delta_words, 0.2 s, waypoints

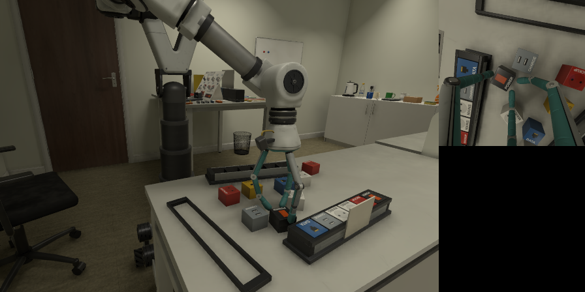R 148 300 486, 3 100 -8, -28 9 96, 50, tips 0 -54 199, 17 10 199, -17 10 200. Camera 337, 1 29 96, 100 -2 0

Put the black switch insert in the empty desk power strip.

R left 3 away 7 tipaway 0 close 1t500500500i500500500m500500500
